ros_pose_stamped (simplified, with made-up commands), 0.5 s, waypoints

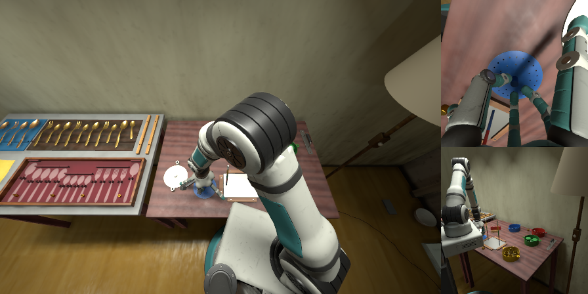R 258 382 35, 0 0 -100, 100 0 0, 27, tips 0 -22 147, 111 -36 131, 13 17 146, -13 17 147, -113 -37 129. Base. Camera 7 212 847, 51 17 -84, 32 -95 0
pose: {position: {x: 0.2576, y: 0.3823, z: 0.0345}, orientation: {x: 0.708, y: 0.707, z: 0.000, w: 0.001}}
gripper: {position: 0.0270}
thumb: {thumb_x: 0.0000, thumb_y: -0.0216, thumb_z: 0.1466}
index: {index_x: 0.1113, index_y: -0.0362, index_z: 0.1307}
middle: {middle_x: 0.0125, middle_y: 0.0173, middle_z: 0.1463}
ring: {ring_x: -0.0131, ring_y: 0.0170, ring_z: 0.1468}
little: {little_x: -0.1133, little_y: -0.0369, little_z: 0.1287}
base: {forward: 0.0000, left: 0.0000, turn_left: 0.000}

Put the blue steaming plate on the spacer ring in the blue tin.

pose: {position: {x: 0.2577, y: 0.3823, z: 0.0213}, orientation: {x: 0.707, y: 0.707, z: 0.001, w: 0.001}}
gripper: {position: 0.0272}
thumb: {thumb_x: 0.0000, thumb_y: -0.0221, thumb_z: 0.1471}
index: {index_x: 0.1135, index_y: -0.0368, index_z: 0.1287}
middle: {middle_x: 0.0133, middle_y: 0.0176, middle_z: 0.1468}
ring: {ring_x: -0.0131, ring_y: 0.0172, ring_z: 0.1468}
little: {little_x: -0.1134, little_y: -0.0371, little_z: 0.1286}
